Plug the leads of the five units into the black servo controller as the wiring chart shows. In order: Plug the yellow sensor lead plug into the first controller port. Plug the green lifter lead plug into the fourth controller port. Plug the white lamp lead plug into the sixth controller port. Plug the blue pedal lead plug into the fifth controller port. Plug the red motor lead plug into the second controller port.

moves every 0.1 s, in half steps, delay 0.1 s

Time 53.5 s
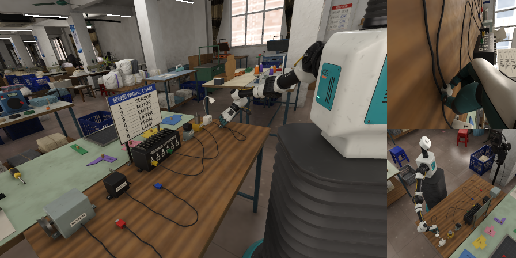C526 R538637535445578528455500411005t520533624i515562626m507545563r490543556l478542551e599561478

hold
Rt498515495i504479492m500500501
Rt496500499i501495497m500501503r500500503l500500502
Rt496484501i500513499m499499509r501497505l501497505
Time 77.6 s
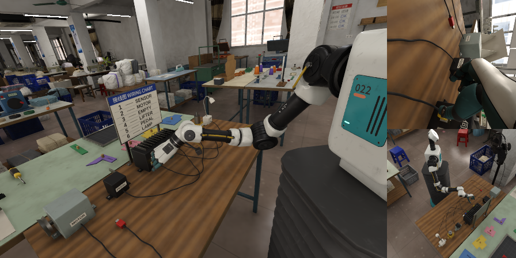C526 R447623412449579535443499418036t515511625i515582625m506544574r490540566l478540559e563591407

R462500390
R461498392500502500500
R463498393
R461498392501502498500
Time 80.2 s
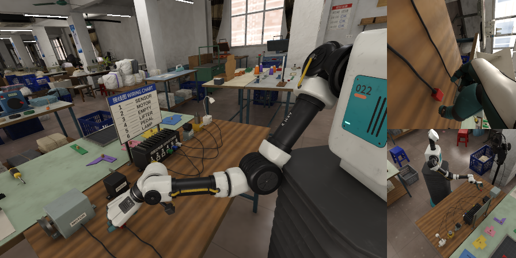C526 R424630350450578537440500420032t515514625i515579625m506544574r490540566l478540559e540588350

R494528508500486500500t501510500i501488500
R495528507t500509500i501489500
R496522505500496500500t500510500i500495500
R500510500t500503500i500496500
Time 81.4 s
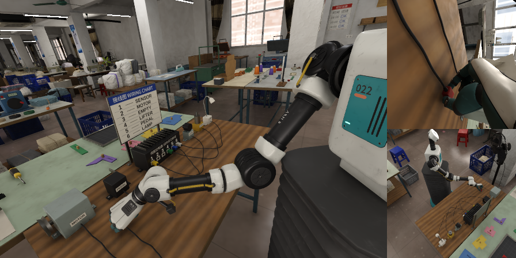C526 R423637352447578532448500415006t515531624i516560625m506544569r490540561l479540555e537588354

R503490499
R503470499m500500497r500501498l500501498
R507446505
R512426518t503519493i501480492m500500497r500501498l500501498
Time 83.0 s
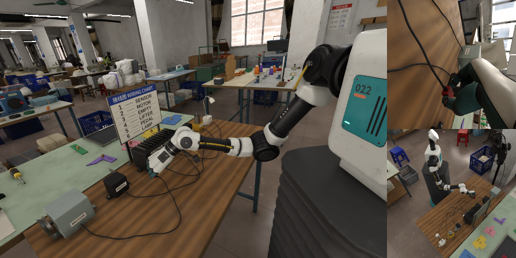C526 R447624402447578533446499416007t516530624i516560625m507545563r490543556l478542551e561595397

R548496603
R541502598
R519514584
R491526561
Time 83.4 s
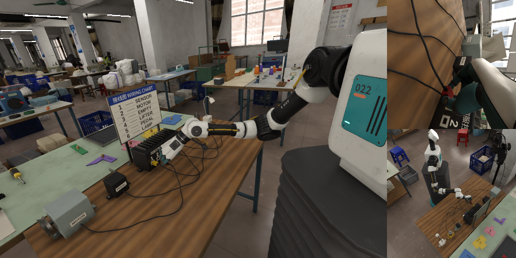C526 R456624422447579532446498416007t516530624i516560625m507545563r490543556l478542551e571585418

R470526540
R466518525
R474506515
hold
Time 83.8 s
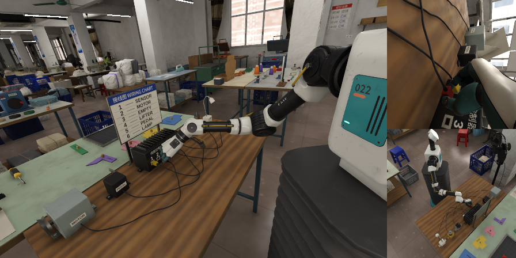C526 R452629432447579532446498416007t516530624i516560625m507545563r490543556l478542551e566583419

R498498499
hold
hold
R497494503
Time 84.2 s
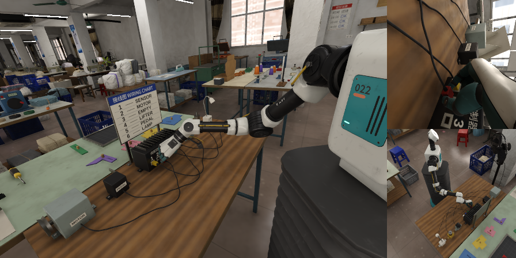C526 R450629433447579532446498416007t516530624i516560625m507545563r490543556l478542551e563583418

R491494505
R489494506
R492496503
R494496504
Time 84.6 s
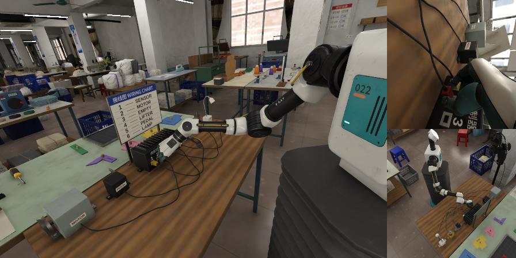C526 R449629435447579532446498416007t516530624i516560625m507545563r490543556l478542551e561582417

R495496502
Rt501520494
R499496502
hold
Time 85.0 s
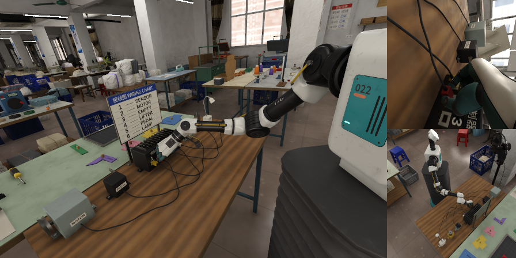C526 R448629435447579532446498416007t517530624i516559625m507545563r490543556l478542551e560582417

hold
hold
R506496496
R512496492
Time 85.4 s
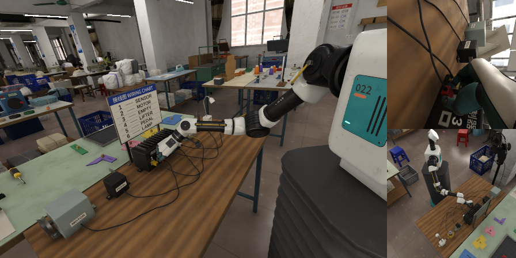C526 R448629435447579532446498416007t517531624i516560625m507545563r490543556l478542551e560582417

R512496492
R507496494
hold
hold
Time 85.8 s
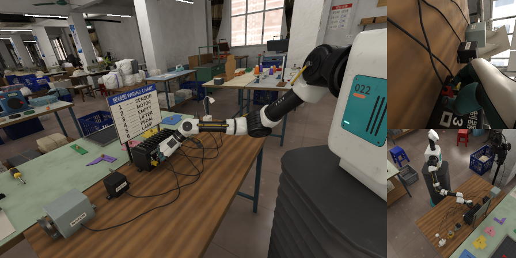C526 R449629434447579532446499416007t516530624i516560625m507545563r490543556l478542551e562582418

hold
hold
R502494496
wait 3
R496498498
R491500501
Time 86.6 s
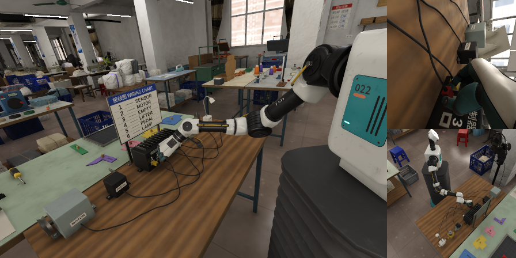C526 R449629434447579532446498416007t516530624i516560625m507545563r490543556l478542551e562582418

R488500502
R491498505
Rt500519493
R494496504
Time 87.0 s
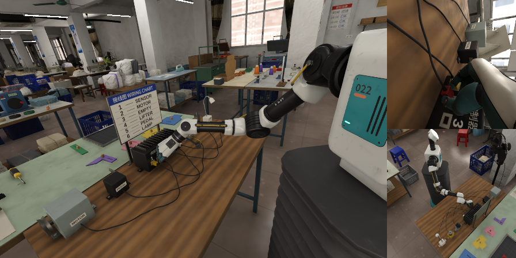C526 R448630434448579532446498416007t517530624i516559625m507545563r490543556l478542551e560582416

hold
hold
hold
R503496499
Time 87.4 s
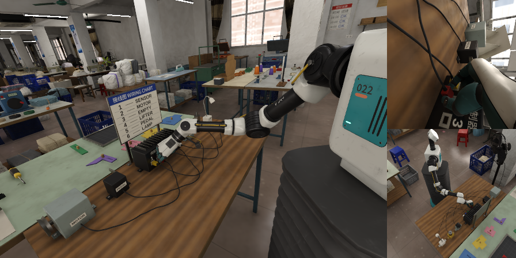C526 R448629434448579532446498416007t517530624i516559625m507545563r490543556l478542551e559582416

R509496495
R509498493
hold
hold
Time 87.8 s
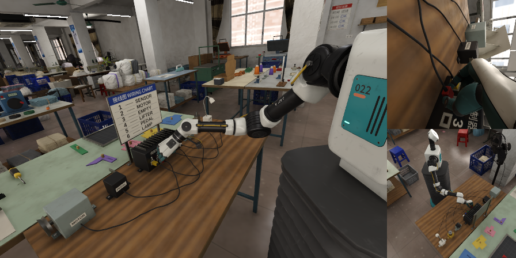C526 R448630434447579532446498416007t515530624i516559625m507545563r490543556l478542551e561583417

hold
R499496502
R497496507
R494496508
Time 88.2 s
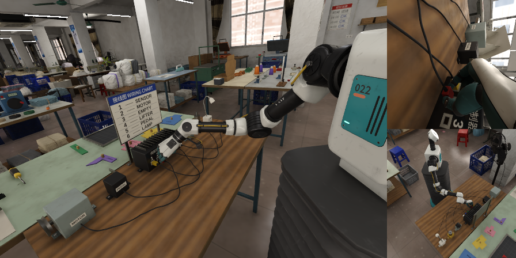C526 R449630434447579532446498416007t515530624i516559625m507545563r490543556l478542551e561583417

R493496506
hold
R497494501
hold
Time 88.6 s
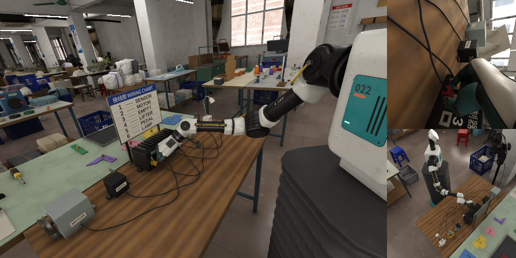C526 R448629435447579532446498416007t515530624i516559625m507545563r490543556l478542551e559582417

hold
hold
hold
hold
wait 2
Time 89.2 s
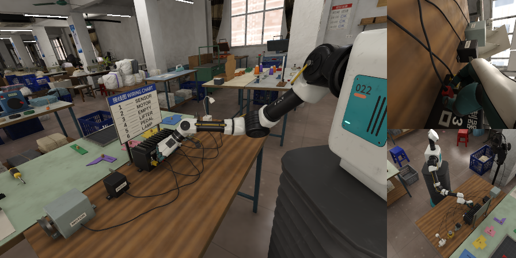C526 R448629435447579532446498416007t515530624i516559625m507545563r490543556l478542551e559582417

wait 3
R496496505t501523492i504477491
R492496508t502531487i506470485
R489496511t503532486i505469484
R486496512t502533486i504469484
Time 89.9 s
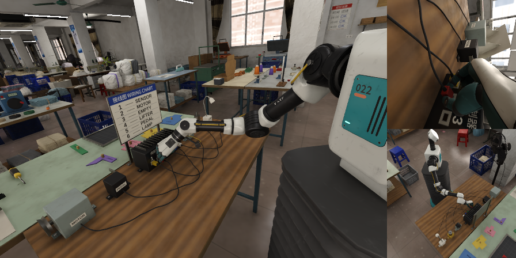C526 R447629436448579532446498416006t516531624i518559625m507545563r490543556l478542551e559582417

R484496513
R483494515
R485496515
R486496513t503532486i506468484
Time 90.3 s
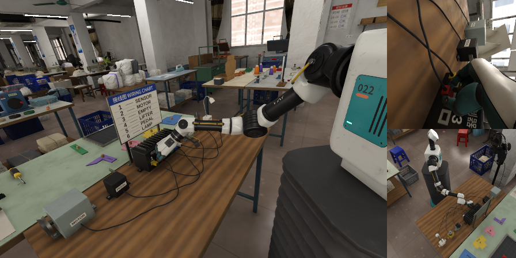C526 R446629437448579531446498416006t516531624i516559625m507545562r490543556l478542551e556581416

hold
hold
hold
R495496507t501517495i503483494
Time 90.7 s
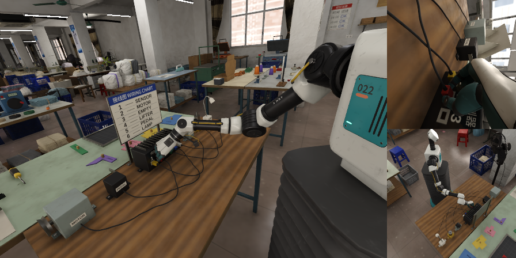C526 R445629437448579531446498416006t517531624i516560625m507545562r490543556l478542551e555581416

R497496501t500499500i500499500
R499496497t500498500i499502500
R502494494t500496500i499503500
R511480489
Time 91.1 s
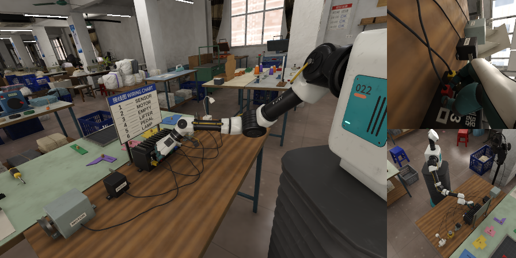C526 R445629437447579532446498416009t517529624i516562626m507545562r490543556l478542551e556581416

R517466485
R520462484t499500500i499503499m500500502r500499502l500499501
R516466487m500499505r500498504l501498503
R510480491i499502500m500497506r500499503l501498505
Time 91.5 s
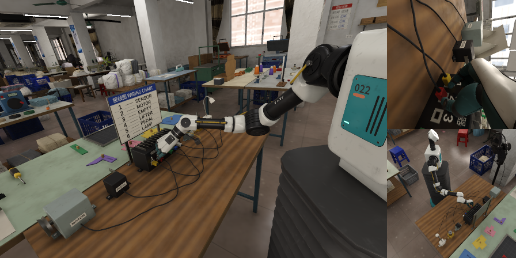C526 R447625436447579533446499416012t517527624i516564626m507545563r490542556l478542551e560581419

Rt499501500m500500505r500499506l500500504
Rm500501504l500500502
R501496498m500501504r500499505l500500502
Rm500500502r500500502
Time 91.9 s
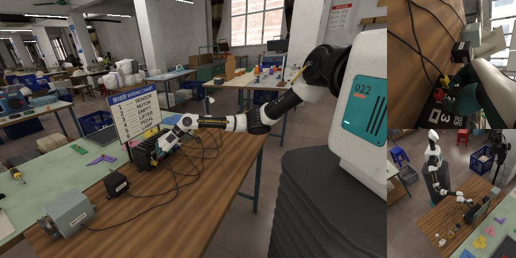C526 R449623435447579532446499416012t516528624i515566626m507544570r490540563l478540556e562580420

R509490495498500499500t499487501i500512500m499500502r500500502l500500502
R521484491497502497500t500476501i500523500m499500502
R540474487495502491500t500479500
R559466484493502486500l501500501
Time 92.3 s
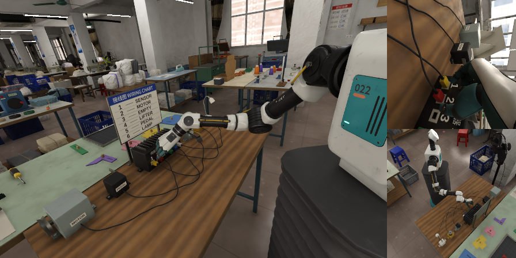C526 R451621434449580532445498416037t515511625i515583626m506544573r490540566l478540558e564580421

R569458479492500483500m500500501
R570456478492502483500l501499501
R561462480491502485500
R544472484494500489500
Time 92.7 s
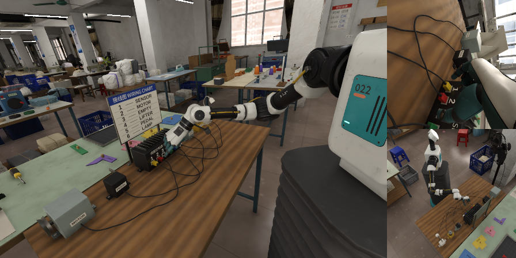C526 R464614430458586528444500417047t515504624i515589626m506544574r490540566l479539559e574572432

R526484489496500494500
hold
R503496497
hold
